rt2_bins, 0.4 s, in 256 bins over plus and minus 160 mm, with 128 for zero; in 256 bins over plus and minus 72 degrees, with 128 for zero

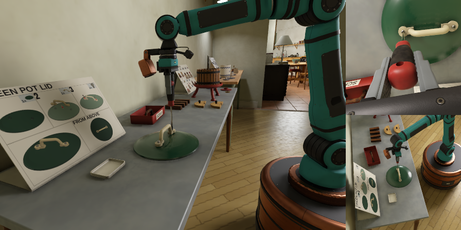R 725 -182 204, 0 0 -100, 53 85 0, 31. Camera 924 527 319, -27 -92 -28, -96 29 -5

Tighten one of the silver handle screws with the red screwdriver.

0 128 128 128 128 129 87 205
